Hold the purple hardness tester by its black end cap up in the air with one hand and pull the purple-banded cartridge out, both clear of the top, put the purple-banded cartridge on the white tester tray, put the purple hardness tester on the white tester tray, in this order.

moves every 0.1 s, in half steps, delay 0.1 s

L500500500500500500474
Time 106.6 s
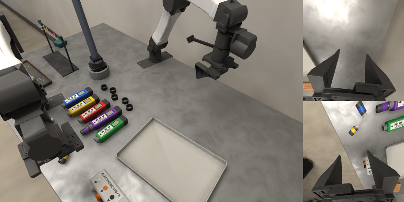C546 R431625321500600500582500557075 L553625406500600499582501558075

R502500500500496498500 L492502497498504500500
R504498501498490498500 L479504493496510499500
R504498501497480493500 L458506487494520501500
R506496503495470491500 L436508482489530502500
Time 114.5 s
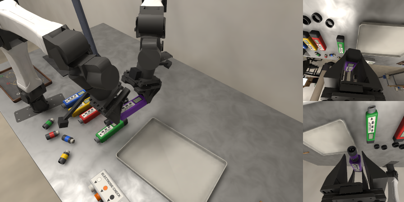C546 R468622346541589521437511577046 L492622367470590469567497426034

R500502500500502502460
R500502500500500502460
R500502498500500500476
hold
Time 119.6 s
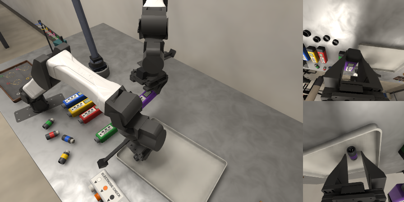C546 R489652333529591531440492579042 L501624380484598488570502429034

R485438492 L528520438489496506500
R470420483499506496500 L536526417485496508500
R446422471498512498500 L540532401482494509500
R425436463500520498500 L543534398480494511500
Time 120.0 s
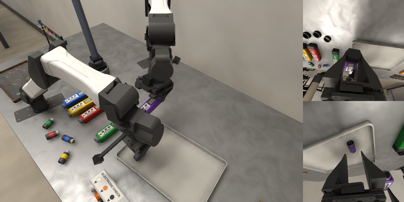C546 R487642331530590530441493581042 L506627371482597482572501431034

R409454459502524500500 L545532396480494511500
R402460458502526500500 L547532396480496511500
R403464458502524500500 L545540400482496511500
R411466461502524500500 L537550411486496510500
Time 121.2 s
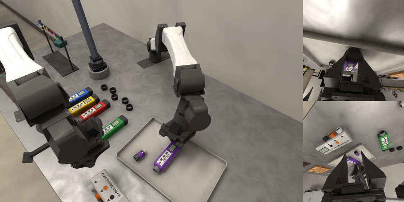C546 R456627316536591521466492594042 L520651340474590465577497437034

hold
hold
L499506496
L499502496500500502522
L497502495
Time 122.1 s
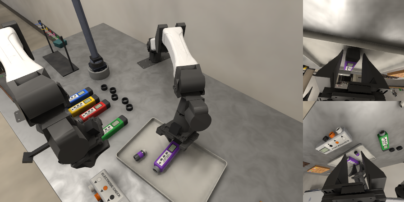C546 R456627316536591521466492594042 L520651339474590464577497437056

L501470506
L504444513498500502500
L511426522
L520420542498496500500
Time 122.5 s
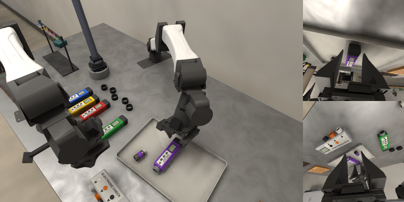C546 R456627316536591521466492594042 L521644341473589464578497437056

L527426559500492500500
L533436572502490500500
L535446571502488500500
L528458555500490500500
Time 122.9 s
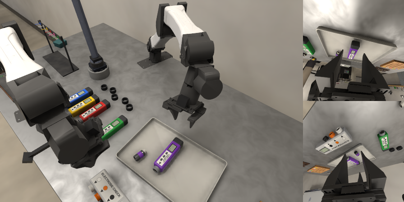C546 R456627316536591521466492594042 L526631352475590463581498441056

L520472538
L513484520500496500500
hold
hold
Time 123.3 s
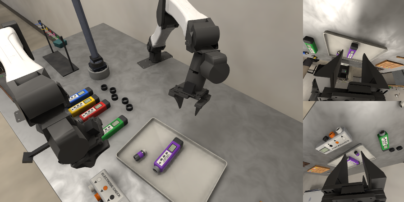C546 R456627316536591521466492594042 L530627358477590463583498444056

hold
hold
hold
hold
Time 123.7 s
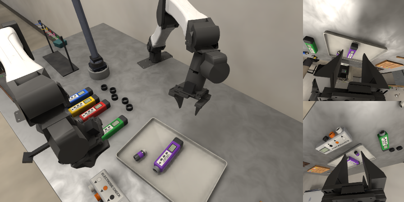C546 R456627316536591521466492594042 L530627359477590463583498444056

hold
hold
hold
hold
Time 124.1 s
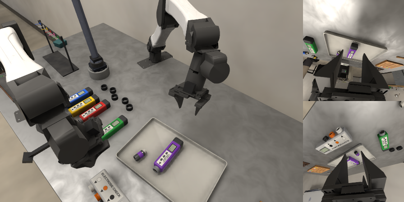C546 R456627316536591521466492594042 L530627358477590463583498444056

done
